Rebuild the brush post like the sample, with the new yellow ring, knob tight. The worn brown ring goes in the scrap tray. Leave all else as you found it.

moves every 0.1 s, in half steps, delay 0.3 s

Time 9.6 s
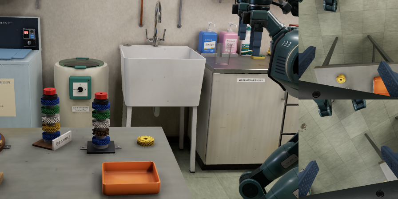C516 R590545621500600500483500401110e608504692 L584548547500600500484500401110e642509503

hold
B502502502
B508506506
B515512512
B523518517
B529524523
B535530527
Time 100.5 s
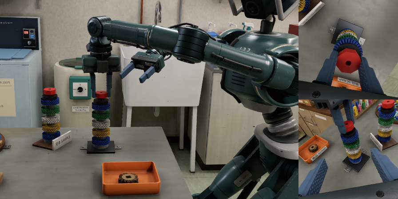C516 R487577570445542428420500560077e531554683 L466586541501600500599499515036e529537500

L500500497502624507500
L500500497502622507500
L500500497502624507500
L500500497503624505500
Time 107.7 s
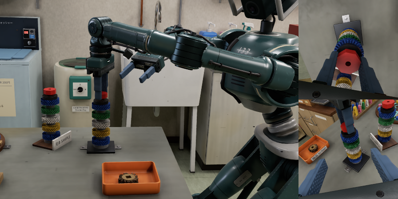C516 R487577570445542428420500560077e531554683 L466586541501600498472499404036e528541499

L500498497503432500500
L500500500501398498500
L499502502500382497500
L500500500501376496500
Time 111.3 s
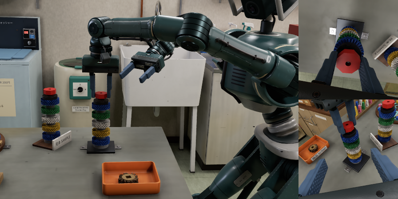C516 R487577570445542428420500560077e531554683 L466586541501600500402501519037e531530503

L501500498502624504500
L501500498502624504500
L501500498505624504500e500506490
L501500498505624504500
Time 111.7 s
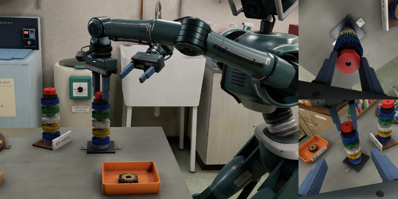C516 R487577570445542428420500560077e531554683 L466586541500600499453501588037e530533502

L501500498503624503500
L501500498502622504500
L501500498502622504500
L500500497500622503500
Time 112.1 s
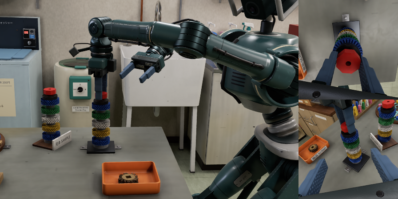C516 R487577570445542428420500560077e531554683 L466586541500600499530501595037e530534501

L500500497500622503500
L500500497499622504500
L500500497499622504500
L501500498499622504500e500502497
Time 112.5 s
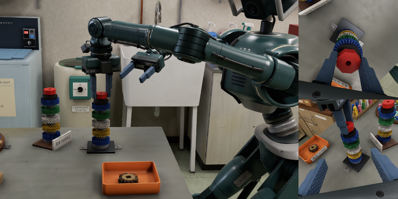C516 R487577570445542428420500560077e531554683 L466586541501600500597499526037e529537500

L501500498501622506500
L501500498502624504500
L501500498502624504500
L501500498502622504500
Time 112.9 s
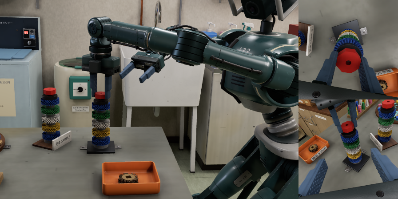C516 R487577570445542428420500560077e531554683 L466586541501600499587499451036e528538499

L501500498502622504500
L503500497502614504500
L503500497503574503500
L501500496502530501500
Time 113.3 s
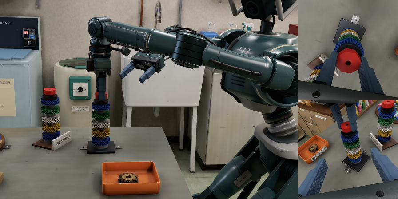C516 R487577570445542428420500560077e531554683 L465586541500600499505499400036e528541499

hold
hold
L501500496501486498513
L501500496501468498500
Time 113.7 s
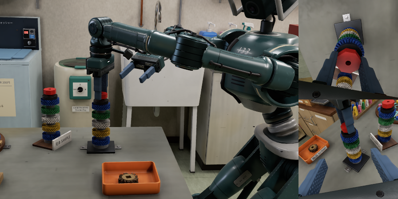C516 R487577570445542428420500560077e531554683 L465586541500600500471499404036e528541499

L501500498501432498500e501492498
L500500503500398497500
L500500503501380496500
L502500501501378496500
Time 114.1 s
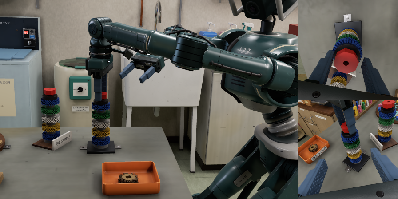C516 R487577569445542428420500560077e531554683 L466587540500600500496500400049e528541498

L500500500500376497500
L500500500500376497500e504484501
L500500500500378497500
L500498500501376496500
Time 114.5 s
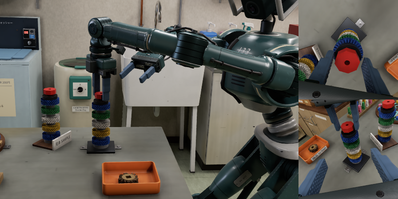C516 R487577570445542428420500560077e531554683 L466587541500600500575500433049e528539499

L499500502501376496500
L500500500500376497500
L502500501500376497500
L500500500501376496500
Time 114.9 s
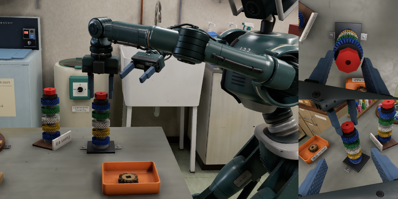C516 R487577570445542428420500560077e531554683 L466586541500600500600500506049e529537499

L500500500501378496500
L500500500501376496500
L500500500498376496500
L499500502498376496500e504484511
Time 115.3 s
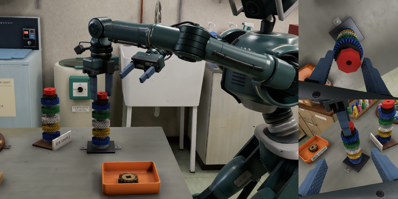C516 R487577570445542428420500560077e531554683 L466587541500600500557500582049e529536499

L499500502500378497500
L500500500501378496500
L501500498501378496500
L500500500500376497500
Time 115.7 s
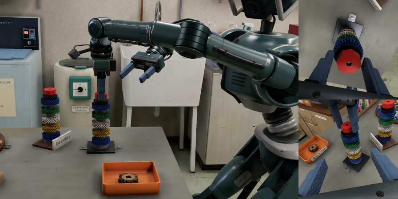C516 R487577570445542428420500560077e531554683 L465586541500600500471500596049e530533501

L502500501498378496500
L500500500499376494500
L500500500501376496500e506484512
L500500500500384497500
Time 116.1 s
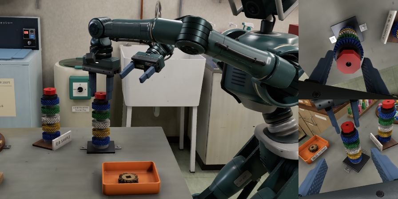C516 R487577570445542428420500560077e531554683 L466586541500600500404500528049e531530502

L502500501500426497500
hold
L500500500500496500500
hold
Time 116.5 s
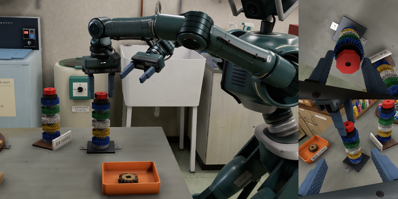C516 R487577570445542428420500560077e531554683 L466586541500600500412500453049e532527504

hold
L498500499500512500460
L498500499500530500460
L500500500500566503460
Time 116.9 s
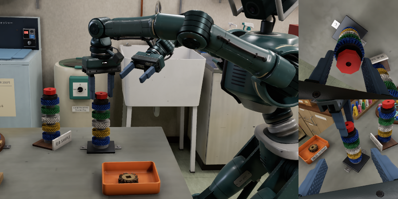C516 R487577570445542428420500560077e531554683 L466586541500600500412500452049e532527504

L500500500502602504490
L500500500502620504490
L500500500499624504490
L500500500499622504500
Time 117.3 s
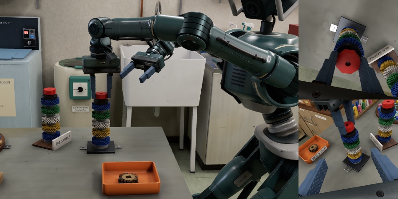C516 R487577570445542428420500560077e531554683 L466586541500600500400500495037e531529503

L500500500501622506500
L501500498502624504500e498508490
L501500498503624505500
L501500498503624505500
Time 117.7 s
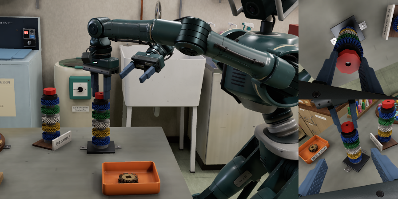C516 R487577570445542428420500560077e531554683 L465587541501600499425501567036e530532502

L501500498503624505500
L501500498503622503500
L501500498503624503500
L503500497502624504500e498504493
